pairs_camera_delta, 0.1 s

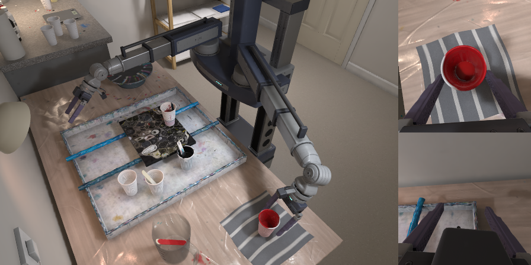R -577 -74 1221, -59 80 12, -50 -48 72, 80. L 250 304 939, -42 75 52, -41 -66 63, 80. Camera 957, 0 -69 -72

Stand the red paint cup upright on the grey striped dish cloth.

R: position x=+0 y=+0 z=+0 rotation rx=+0.1 ry=+0.1 rz=-0.1 | L: position x=+1 y=-2 z=+0 rotation rx=-0.4 ry=+0.0 rz=+0.7
